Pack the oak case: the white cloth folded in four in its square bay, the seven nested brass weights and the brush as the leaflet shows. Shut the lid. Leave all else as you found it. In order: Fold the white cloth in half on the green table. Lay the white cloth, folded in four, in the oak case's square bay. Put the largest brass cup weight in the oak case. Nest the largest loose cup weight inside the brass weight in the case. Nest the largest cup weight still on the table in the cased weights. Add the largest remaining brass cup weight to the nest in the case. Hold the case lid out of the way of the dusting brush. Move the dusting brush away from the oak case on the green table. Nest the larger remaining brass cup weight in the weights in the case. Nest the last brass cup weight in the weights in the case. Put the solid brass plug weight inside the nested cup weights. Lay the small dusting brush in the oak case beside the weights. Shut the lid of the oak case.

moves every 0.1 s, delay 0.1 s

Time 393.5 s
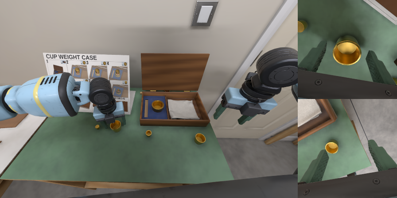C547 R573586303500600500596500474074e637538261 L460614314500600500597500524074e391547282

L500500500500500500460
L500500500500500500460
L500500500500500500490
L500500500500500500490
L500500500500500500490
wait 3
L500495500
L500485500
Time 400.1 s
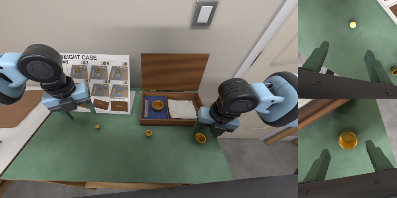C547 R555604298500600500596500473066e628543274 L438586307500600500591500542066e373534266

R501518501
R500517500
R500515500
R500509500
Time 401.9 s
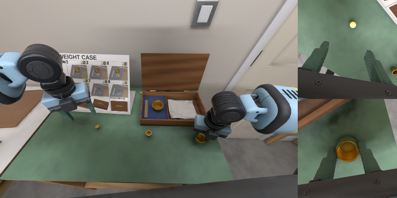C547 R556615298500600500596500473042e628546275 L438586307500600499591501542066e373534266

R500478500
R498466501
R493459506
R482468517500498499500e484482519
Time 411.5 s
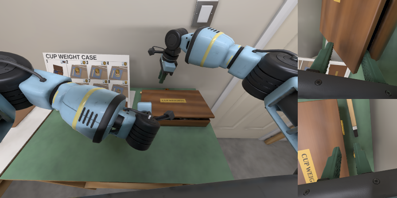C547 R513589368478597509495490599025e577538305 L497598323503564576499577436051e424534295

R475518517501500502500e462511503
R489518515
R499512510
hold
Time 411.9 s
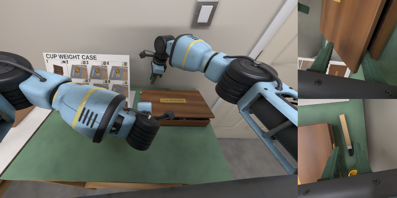C547 R504596375476597509495490599025e560543306 L497598323503564576499577436051e424534295

R501500501
hold
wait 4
R501500500
hold
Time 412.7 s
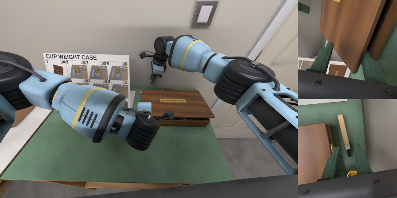C547 R504596375476597509495489599025e559543306 L497598323503564576498577436051e424534295

hold
hold
R499511500497499500497
R498522500494499500500
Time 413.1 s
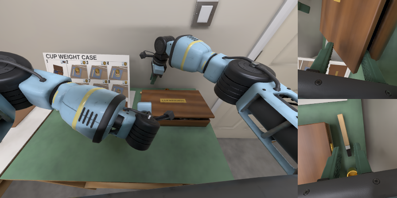C547 R504597376476597509495489599024e560543306 L497598323503564577498577436051e424534295

R498528500495499500500
R499526500
R500526501
R500525501
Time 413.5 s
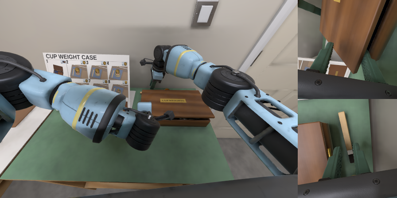C547 R503608375476597503494495600022e552549305 L497598323503564576498576436051e424534295

R499521501
R500517501
R500513501
R500512501
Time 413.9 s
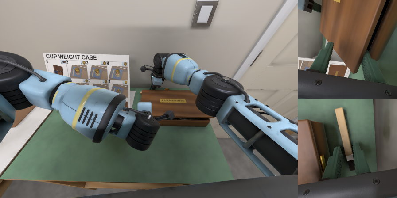C547 R503617376476597503494495600022e548554304 L497598323503564576498577436051e424534295

R500507501
hold
hold
hold
R500500500500500500479
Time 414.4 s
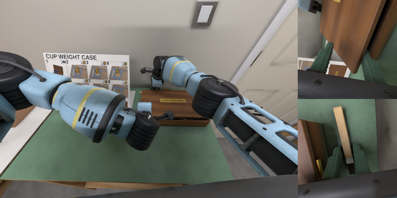C547 R503619376476597503494495600022e545555303 L497598323503564576498577436051e424534295

hold
hold
hold
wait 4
R500494500
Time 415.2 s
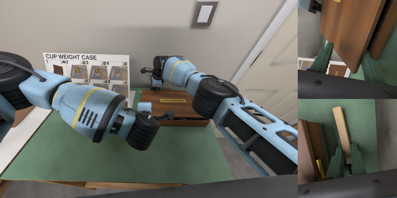C547 R503619376476597503494495600013e545555303 L497598323503564576498577436051e424534295

R500485499
R500473497
R501463496e523479506
R501458494
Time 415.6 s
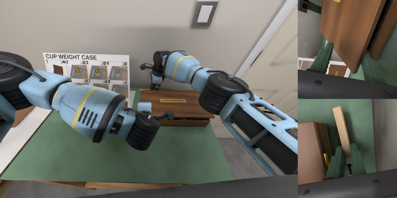C547 R503611375476597504494495600013e550553305 L497598323503564576498577436051e424534295

R501457493
R505460488
R512467478499498500500
R519478468499497500500
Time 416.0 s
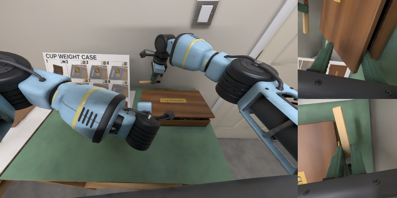C547 R505593371476597504493495600013e561543306 L497598322503564576498577436051e424534295

R524489461499495501500e555493494
R527497457498494500500e554496489
R529499455498494500500e550499487
R529499455498495500500e549500483
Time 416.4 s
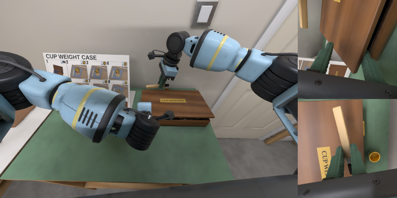C547 R515588354476597501486495599013e584540303 L497598323503564576498577436051e424534295

R530499454498495500500
R529498454498494500500
R528499453497493500500
R527500453497494500500e537500476
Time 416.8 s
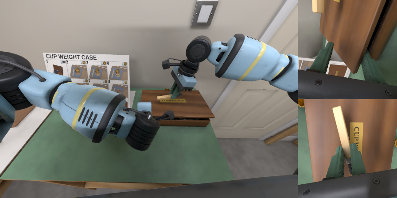C547 R528587334476597498478497598013e604540295 L497598323503564576498577436051e424534295

R525501452498495499500e533499476
R523502451499496499500e532500474
R522503451499497500500e529501473
R520505451498496500500
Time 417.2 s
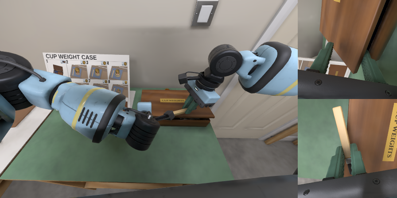C547 R538588313477597495472498596013e619540284 L497598323503564576498577436051e424534295

R519510452498495500500
R515520460
R510531473499498500500
R506539485499499500500
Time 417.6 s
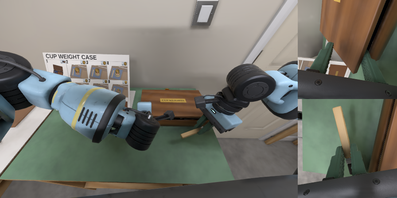C547 R545594294477597493468499595013e629542273 L497598323503564577498577436051e424534295

R502543494e502514496
R500541498
R500535500
R500527500
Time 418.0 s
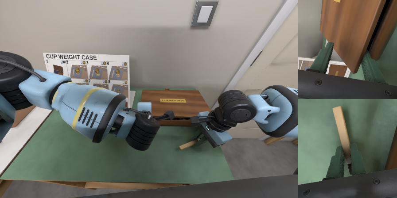C547 R546612291477597492467500594013e631549270 L497598323503564576498577436051e424534295

R500519500
R500511501
R501505500
hold
